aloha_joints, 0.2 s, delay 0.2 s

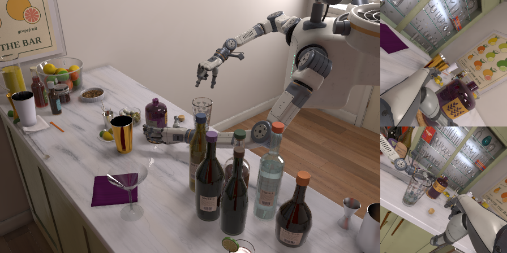R joints 44 81 -67 111 114 -19 -45, 431 -212 143, 23 25 -94, 67 66 34, 56, tips 17 -2 125, 15 96 125, 7 43 74, -10 40 66, -21 40 59. L joints 30 23 -60 62 82 30 54, 597 64 100, 61 -79 1, -79 -61 0, 96, tips 15 25 116, 21 -118 116, 4 -119 117, -12 -119 114, -28 -116 94. Torso joints 727. Camera 361 1308 870, 8 -84 -53, -100 -9 0
[0.529, 0.404, -1.042, 1.089, 1.437, 0.528, 0.935, 1.00, 0.015, 0.025, 0.116, 0.021, -0.118, 0.116, 0.004, -0.119, 0.117, -0.012, -0.119, 0.114, -0.028, -0.116, 0.094, 0.763, 1.417, -1.171, 1.937, 1.996, -0.335, -0.778, 0.59, 0.017, -0.002, 0.125, 0.015, 0.096, 0.125, 0.007, 0.043, 0.074, -0.010, 0.040, 0.066, -0.021, 0.040, 0.059, 0.727]

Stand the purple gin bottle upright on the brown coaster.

[0.428, 0.610, -0.988, 1.378, 1.574, 0.510, 0.810, 1.00, 0.015, 0.025, 0.115, 0.021, -0.118, 0.116, 0.004, -0.119, 0.117, -0.012, -0.119, 0.114, -0.028, -0.116, 0.094, 0.765, 1.419, -1.171, 1.939, 1.991, -0.337, -0.772, 0.59, 0.015, -0.002, 0.124, 0.015, 0.096, 0.125, 0.007, 0.043, 0.074, -0.010, 0.040, 0.065, -0.021, 0.039, 0.059, 0.726]
